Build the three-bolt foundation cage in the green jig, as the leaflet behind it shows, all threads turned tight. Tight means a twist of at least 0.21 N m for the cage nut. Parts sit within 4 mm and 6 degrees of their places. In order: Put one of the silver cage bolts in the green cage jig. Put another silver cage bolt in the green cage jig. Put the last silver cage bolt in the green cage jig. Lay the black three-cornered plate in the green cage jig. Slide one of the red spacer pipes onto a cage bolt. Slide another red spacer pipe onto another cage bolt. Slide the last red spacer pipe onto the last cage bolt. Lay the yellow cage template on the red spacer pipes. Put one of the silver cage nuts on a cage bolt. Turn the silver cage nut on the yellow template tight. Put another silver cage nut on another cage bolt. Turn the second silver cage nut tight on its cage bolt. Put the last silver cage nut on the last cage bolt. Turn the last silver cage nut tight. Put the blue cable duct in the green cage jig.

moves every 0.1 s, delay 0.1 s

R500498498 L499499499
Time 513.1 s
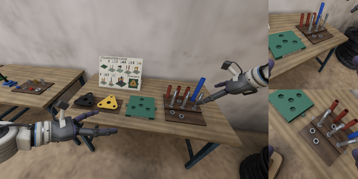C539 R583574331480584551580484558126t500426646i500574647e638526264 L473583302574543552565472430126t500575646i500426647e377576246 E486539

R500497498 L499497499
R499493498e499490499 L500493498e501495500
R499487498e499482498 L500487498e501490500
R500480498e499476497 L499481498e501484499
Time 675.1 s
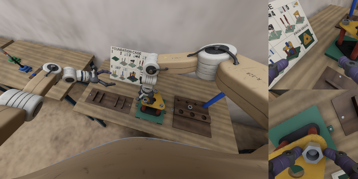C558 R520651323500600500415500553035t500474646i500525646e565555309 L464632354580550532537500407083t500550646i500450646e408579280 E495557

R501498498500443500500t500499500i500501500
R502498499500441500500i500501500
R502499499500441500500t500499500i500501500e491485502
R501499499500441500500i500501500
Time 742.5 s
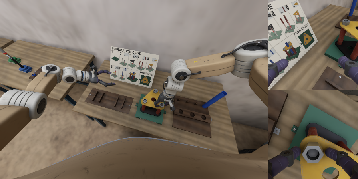C558 R547653315500600500407500464039t500472646i500527647e590552308 L463632354580550532537500407083t500550646i500450646e411579281 E495557

R500499499500444500500e492489504
R500499498500445500500
R500499498501444500500
R500498499501445500500e498496501
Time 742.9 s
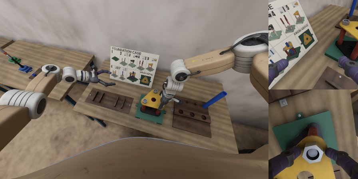C558 R547653315500600500461500408039t500472646i500527647e588548309 L463632354580550532537500407083t500550646i500450646e411579281 E495557

R501498499500444500500
R501499499500444499500e497498501
R501499499500444500500e499500500
R500499499500443500500e499502500
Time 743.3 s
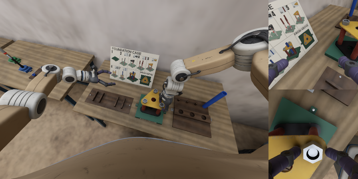C558 R547653315500600500539500408039t500472646i500528647e587547309 L463633354580550532537500407083t500550646i500450646e411579281 E495557

R500498499501445500500
R500499498501445500500e499502500
R500498499500445500500
R501499498500444500500e499502500
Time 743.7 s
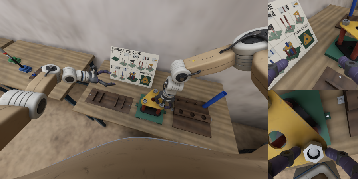C558 R547653315500600500593500463039t500472646i500528647e587547310 L463632354580550532537500407083t500550646i500450646e411579281 E495557

R501499499501444500500e499501500
R500499498500444500500e499502500
R500498499500447500500t500505500i500494500e499501500
R500499499500459500500t500504500i500498500
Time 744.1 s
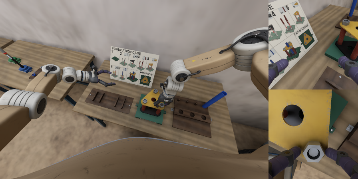C558 R547653315500600500592500539038t500473646i500527647e587547309 L463632354580550532537500407083t500550646i500450646e411579281 E495557

R501499499501471500500t500505499i500491498
R500499499501485500500t500503500i500496500
Rt500504500i500496500
Rt500503501i500502501
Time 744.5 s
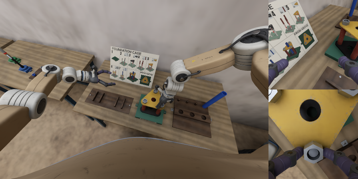C558 R547653315500600501578500563028t500478645i500522646e587546310 L463633354580550532537500407083t500550646i500450646e411579282 E495557

Rt500501500i500497499
R501499499500502500500t500512496i500480493
R501499499500508500500t500522490i500464483
R500498498500517500500t500527486i500459477
R500498498500532500500t500527486
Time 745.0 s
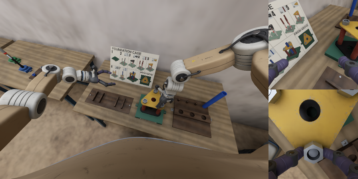C558 R547653315500600501583500556024t500480645i500520646e587547309 L463633354580550532537500407083t500550646i500450646e411579281 E495557

R500498498500545500500t500528486i500460477
R500498498500552500500i500459477
R500498498500554500500
R500498498500554500500
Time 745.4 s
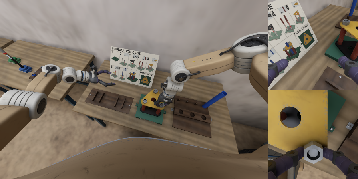C558 R547653315500600501600500496023t500480645i500520646e589551308 L463633354580550532537500407083t500550646i500450646e411579281 E495557

R500498498500554500500
R500498498500554500500
R500498498500554500500
R500498498500553500500
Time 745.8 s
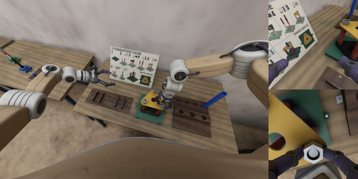C558 R547653315501600500569499427023t500480645i500520646e591555307 L463633354580550532537500407083t500550646i500450646e411579281 E495557

R500498498500553500500e501507498
R500499498500554500500
R500499498500554500500
R500499498500554500500
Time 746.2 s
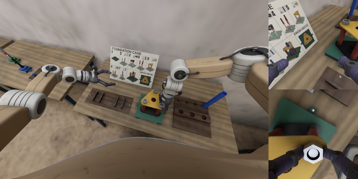C558 R547653315501600499501499400023t500480645i500520646e592558305 L463632354580550532537500407083t500550646i500450646e411579281 E495557

R500499498500555500500e501506498
R500499498501554500500e499498501
R500499498501554500500
R500499498500553500500e498501500
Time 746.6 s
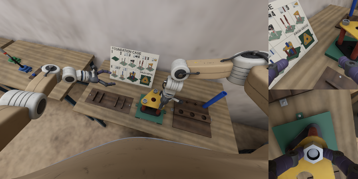C558 R547653315500600500430500428023t500480645i500520646e593559305 L463632354580550532537500407083t500550646i500450646e411579281 E495557

R500499499500554500500
R500499499500554500500e498502500
R500499498500553500500e497497502
R500498498500546499500
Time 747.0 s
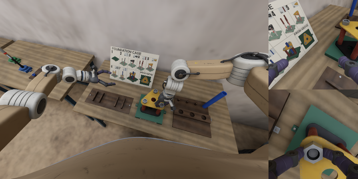C558 R547653315500600500400500496023t500480645i500520646e593560305 L463632354580550532537500407083t500550646i500450646e411579281 E495557

R500499499500538499500
R500499499500528500500
R500498499500520500500e498499501
R500498499500516500500e496493504
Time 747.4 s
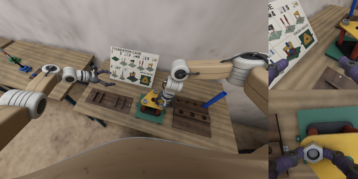C558 R547653315500600500410500544023t500480645i500520646e593561305 L463632354580550532537500407083t500550646i500450646e411579281 E495557

R500498499500515499500
R500498498500511499500
R500498498500508500500
R500498499500506500500
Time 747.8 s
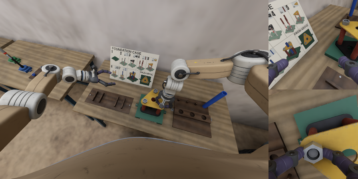C558 R547653315500600500419500558023t500480645i500520646e593559305 L463632354580550532537500407083t500550646i500450646e411579281 E495557

R500498499500506500500
R500498498500506499500
R500498498500506499500
R500498498500506500500
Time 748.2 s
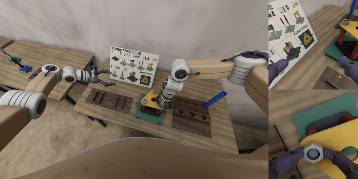C558 R547653315500600500422500563023t500480645i500520646e593560305 L463632354580550532537500407083t500550646i500450646e411579281 E495557

R500498499500506500500
R500498499500506500500
R500498498500506500500
R500498499500499500500
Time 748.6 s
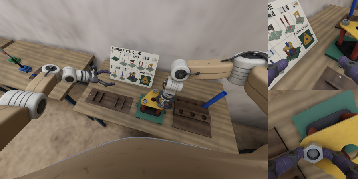C558 R547653315500600500427500569023t500480645i500520646e593560305 L463632354580550532537500407083t500550646i500450646e411579281 E495557

hold
hold
hold
hold
R500498498500504500500
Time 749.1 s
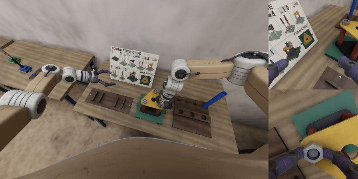C558 R547653315500600500426500567023t500480645i500520646e593560305 L463632354580550532537500407083t500550646i500450646e411579281 E495557

R500498498500509500500
R500498499500511500500
R500498499500511500500
R500498499500509499500
